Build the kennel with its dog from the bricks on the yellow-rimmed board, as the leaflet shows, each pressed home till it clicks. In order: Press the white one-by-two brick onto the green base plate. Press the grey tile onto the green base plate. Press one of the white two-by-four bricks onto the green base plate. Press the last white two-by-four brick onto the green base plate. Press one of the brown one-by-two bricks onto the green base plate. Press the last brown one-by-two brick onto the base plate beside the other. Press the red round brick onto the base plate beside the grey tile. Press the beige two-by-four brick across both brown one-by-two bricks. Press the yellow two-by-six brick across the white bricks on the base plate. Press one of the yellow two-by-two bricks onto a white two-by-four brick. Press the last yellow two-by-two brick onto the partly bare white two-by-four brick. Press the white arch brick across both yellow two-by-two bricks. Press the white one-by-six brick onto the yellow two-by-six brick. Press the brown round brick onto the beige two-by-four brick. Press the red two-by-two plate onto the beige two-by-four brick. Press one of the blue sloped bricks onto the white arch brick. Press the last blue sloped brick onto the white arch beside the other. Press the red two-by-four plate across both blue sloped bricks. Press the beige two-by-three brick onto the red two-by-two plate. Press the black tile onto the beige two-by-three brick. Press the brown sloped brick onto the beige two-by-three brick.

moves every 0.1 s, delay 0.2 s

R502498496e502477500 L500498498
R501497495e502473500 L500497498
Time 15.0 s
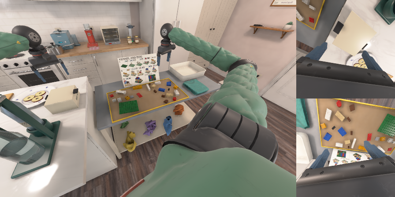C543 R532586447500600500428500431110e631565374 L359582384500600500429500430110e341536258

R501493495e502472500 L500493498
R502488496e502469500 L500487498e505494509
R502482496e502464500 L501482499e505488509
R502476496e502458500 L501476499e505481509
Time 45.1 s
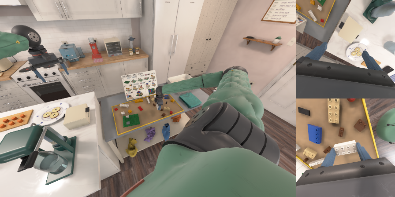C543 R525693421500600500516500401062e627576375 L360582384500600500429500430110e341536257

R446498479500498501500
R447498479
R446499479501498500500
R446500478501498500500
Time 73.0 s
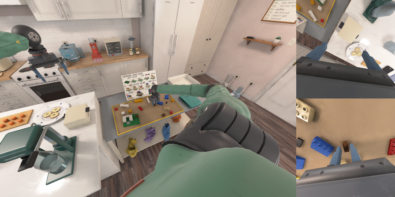C543 R519707444500600499416499446027e615604374 L360582384500600500429500430110e341536257

hold
R500497499501500500473
hold
hold
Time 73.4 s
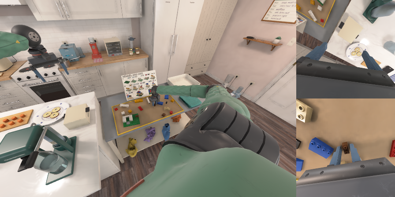C543 R519708444500600500416500446027e615604374 L360582384500600500429500430110e341536257

hold
hold
hold
R500483498e496497505
R499470496500499500500
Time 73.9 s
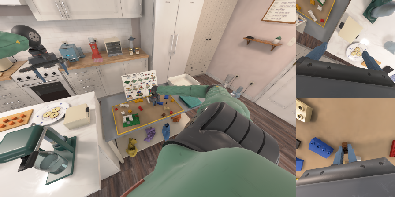C543 R519708444500600500416500446014e615604374 L360582384500600500429500430110e341536257

R491465487500493500500
R480472474499486500500
R475480469500482499500
R475489468500481500500
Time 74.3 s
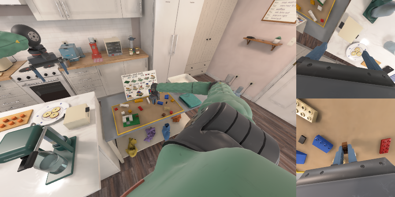C543 R515696439500600500422500437014e617597376 L360581384500600500429500430110e341536257

R476495469500481500500
R476496469500480500500
R476496469500480500500
R476497469500480500500
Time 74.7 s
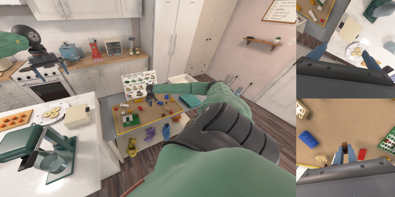C543 R505694426500600500443500418014e616599376 L360582384500600500429500430110e341536258

R475498469500481500500
R475498470500481500500
R475499469499480500500
R476500468500480500500
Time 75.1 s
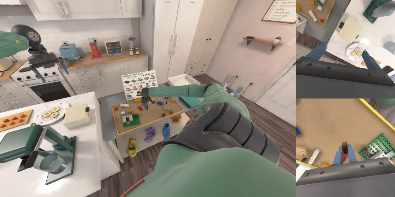C543 R495693415500600501466501406014e613603377 L360582384500600500429500430110e341536258

R476501469500481500500
R476503469500480500500
R478503473500481500500
R480505474500481500500
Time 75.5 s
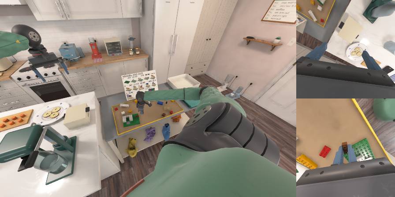C543 R485694402500600500495500400014e607609378 L360582384500600500429500430110e341536258

R484507479500484500500
R489509485500488500500
R494507492500493500500
R498504496
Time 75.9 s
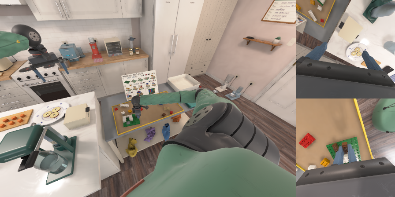C543 R477697392500600500520500402014e601615378 L360582384500600500429500430110e341536258

R500501498
R500499498
hold
hold
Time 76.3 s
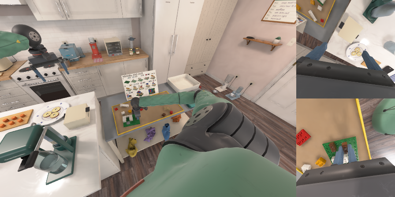C543 R476699391500600500524500403014e599617378 L360582384500600500429500430110e341536258

R500505499
R500511499
R500512499
R500509499
R500506499
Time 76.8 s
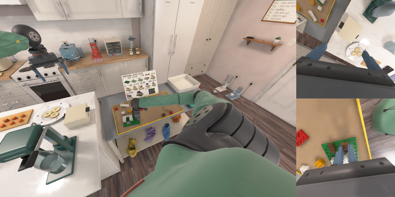C543 R476702391500600500524500403014e599618377 L360582384500600500429500430110e341536258

R500503499
R500501500
R499500500
R499500498
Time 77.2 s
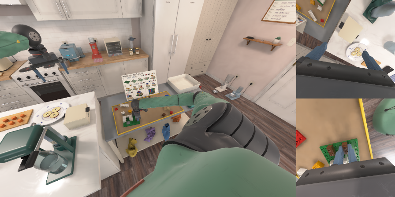C543 R476705391500600500524500403014e598620377 L360582384500600500429500430110e341536258

R499501496
R502501496
R503501498
R502503499
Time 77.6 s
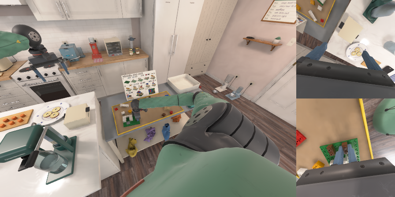C543 R476705391500600500524500403014e598620377 L360582384500600500429500430110e341536258

R500504499
R500505498
R500504498
R500503499
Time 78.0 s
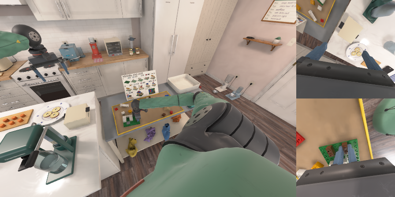C543 R476706391500600500524500403014e598620377 L360582384500600500429500430110e341536258

R500502499
R500501499
R500500499
hold
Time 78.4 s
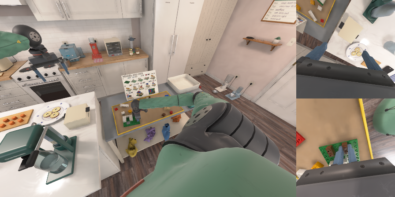C543 R476706392500600500524500403014e598620377 L360582385500600500429500430110e341536259

hold
R500498499
hold
hold
hold
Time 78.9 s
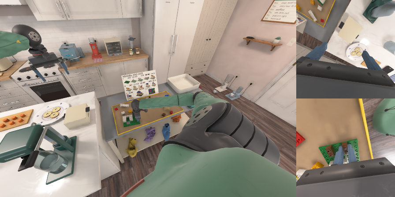C543 R476706391500600500524500403014e598620376 L360582384500600500429500430110e342536258

R500498498500500500510
R500498498500500500507
hold
hold
R500494499
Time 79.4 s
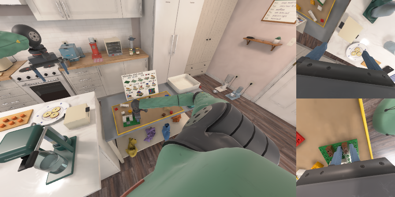C543 R476706391500600500524500403021e598620376 L360582384500600500429500430110e341536258

R500483499
R507473501501502500500
R523469506501507500500
R538472509500512500506
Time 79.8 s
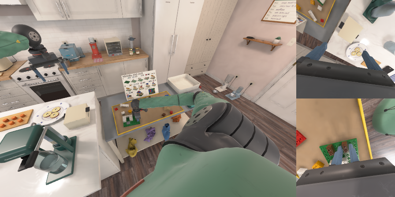C543 R476703391500600500524500403021e599619377 L360582384500600500429500430110e341536258

R547481512500515500500
R551489513500517500511
R551493513500517500500
R551496513500518500506
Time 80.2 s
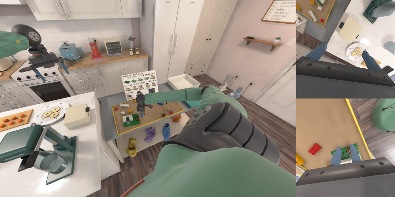C543 R490693395500600500509500400027e612605377 L360581384500600500429500430110e341536258

R551497514500518500500
R552498513500518500505
R553498513500518500500
R551499513500517500500
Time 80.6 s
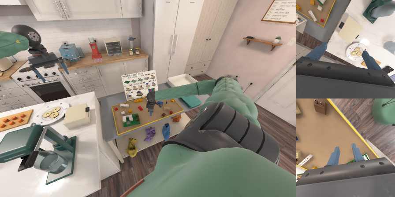C543 R511692401500600500483500401038e625586374 L360582384500600500429500430110e341536258

R552499514500517500500
R551499512500517500500
R553500513500518500500
R550502513500518500500
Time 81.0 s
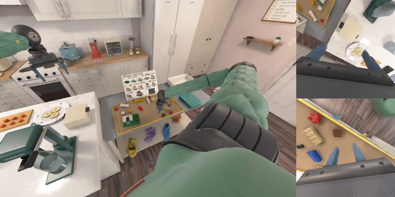C543 R536692408500600500455500411043e633559372 L360582384500600500429500430110e341536258

R545505511500517500500
R539507509500515500500
R527508506500510500500
R514508503500505500500
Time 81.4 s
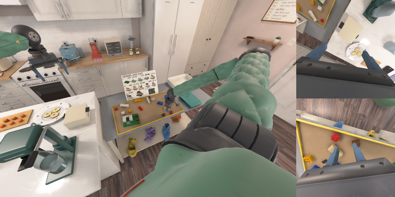C543 R554694413500600500436500423043e634548371 L360582384500600500429500430110e341536258

R507506500
R503503499
hold
hold
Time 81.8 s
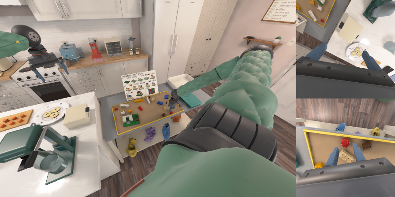C543 R562697416500600500428500430043e634546371 L359582384500600500429500430110e340536258

hold
R500500498501508500500
R500501499500515500500
R500502499500517500500
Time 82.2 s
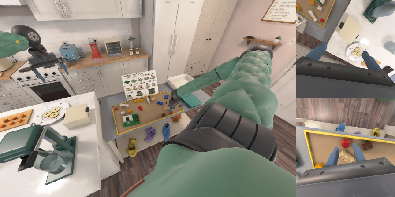C543 R563698416500600500428500431043e634547371 L359582384500600500429500430110e341536258

R500502500500517500500
R500503499500518500500
R500504499500518500500
R501504499501517499500
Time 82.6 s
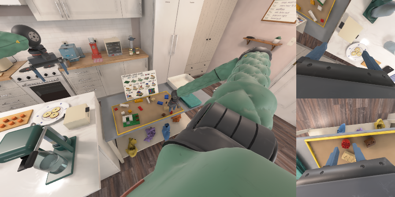C543 R563700416500600500412500452043e634548371 L359582384500600500429500430110e341536258

R501505499501517499500
R500507499500516500500
R500509498500513500500
R500511498500508500500
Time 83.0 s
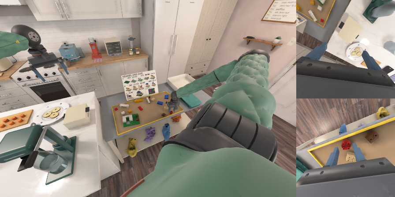C543 R563703416500600500402500479043e634552371 L359582384500600500429500430110e341536258

R500512498
R500507499
hold
hold
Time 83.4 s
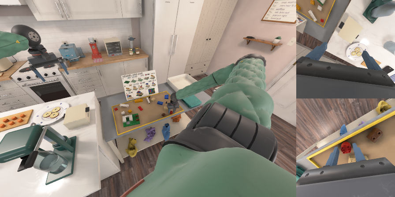C543 R563708416500600499401500486043e634557371 L359582384500600500429500430110e341536258

R500497499501500500460
R500498499501500500460
R500498498500500500460
R501499498500500500469
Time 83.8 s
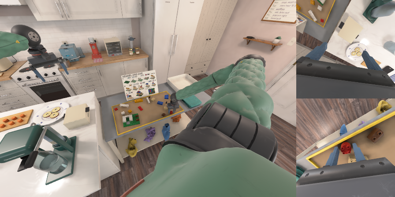C543 R563708416500600500401500486030e634557371 L359582384500600500429500430110e341536258

hold
R500498499
hold
hold
hold
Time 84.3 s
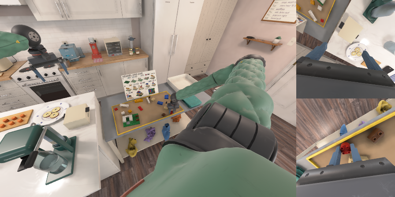C543 R563708416500600500401500486030e634557371 L359582384500600500429500430110e341536258

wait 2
R500485499
R498472498
R484466493
R468471487500499500500
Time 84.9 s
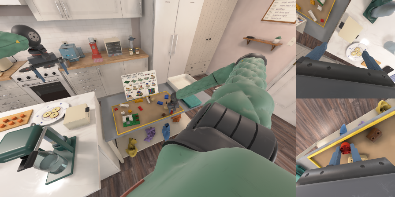C543 R562704416500600500401500486030e634555371 L359582384500600500429500430110e340536258

R456479484
R451488483500499500500
R449494481500498500500
R450496482
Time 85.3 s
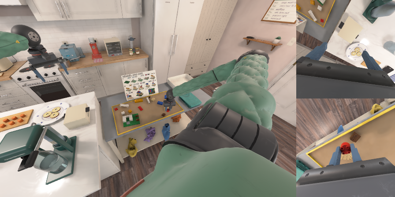C543 R545694410501600500401501485030e634556372 L359582384500600500429500430110e341536258

R449498481500499501500
R448498480500499500500
R448498480500498500500e479558505
R448498481
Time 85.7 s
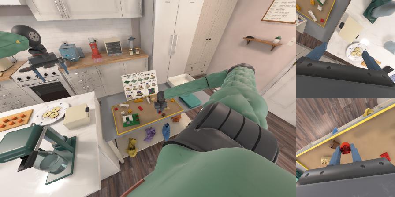C543 R524693402500600500402500482030e630575373 L360582384500600500429500430110e341536258

R449498482500498500500
R449499481
R449499481
R448500480501499501500
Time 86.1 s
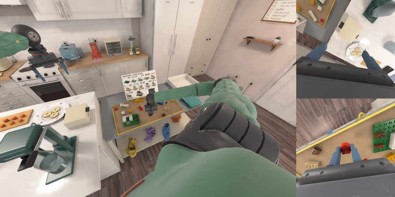C543 R502693395501600500402501480030e620596375 L360581384500600500429500430110e341536258

R450500481501498501500
R449502481500498500500
R454504483500498500500
R459507485e458532502
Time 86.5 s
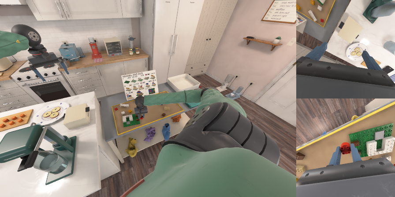C543 R483694388500600500402500478030e609611375 L360581384500600500429500430110e341536258

R470508489e467524501
R482508493
R492507495
R497504497
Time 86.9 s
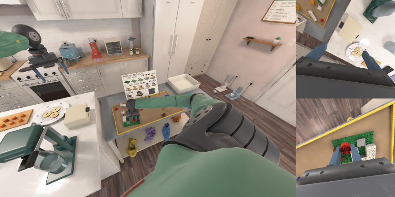C543 R468697383500600500403500477030e594624376 L360582384500600500429500430110e342536258

hold
hold
hold
R500505499500499500500
